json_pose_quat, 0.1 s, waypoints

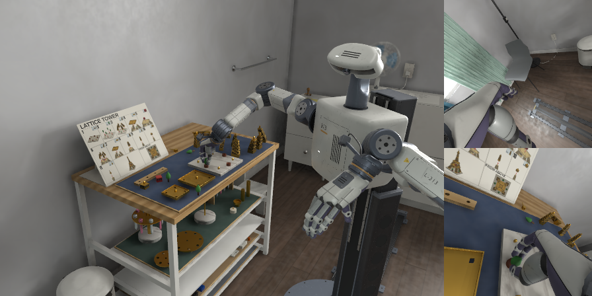R 404 -547 56, 3 -1 -100, 17 -99 1, 13, tips 15 32 124, 24 61 125, 5 60 125, -10 43 56, -22 42 51. L 405 364 299, 0 0 -100, -100 0 0, 96, tips 15 12 123, 21 -106 124, 4 -106 125, -13 -107 122, -28 -104 102. Base. Camera 910 950 806, -33 -86 -40, -93 36 1
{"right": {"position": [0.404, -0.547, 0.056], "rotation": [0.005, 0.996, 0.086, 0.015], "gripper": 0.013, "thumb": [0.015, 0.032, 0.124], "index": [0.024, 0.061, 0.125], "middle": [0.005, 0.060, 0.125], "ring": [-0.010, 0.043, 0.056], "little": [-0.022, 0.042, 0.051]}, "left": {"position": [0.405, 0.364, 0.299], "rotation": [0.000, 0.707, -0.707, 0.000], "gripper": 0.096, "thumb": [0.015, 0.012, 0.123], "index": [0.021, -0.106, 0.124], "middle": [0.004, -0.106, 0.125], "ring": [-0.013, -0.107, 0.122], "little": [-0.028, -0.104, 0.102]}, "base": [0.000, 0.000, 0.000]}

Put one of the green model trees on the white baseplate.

{"right": {"position": [0.404, -0.547, 0.057], "rotation": [0.004, 0.996, 0.086, 0.014], "gripper": 0.027, "thumb": [0.015, 0.024, 0.124], "index": [0.024, 0.069, 0.125], "middle": [0.005, 0.069, 0.125], "ring": [-0.010, 0.042, 0.058], "little": [-0.022, 0.041, 0.053]}, "left": {"position": [0.405, 0.363, 0.299]}}
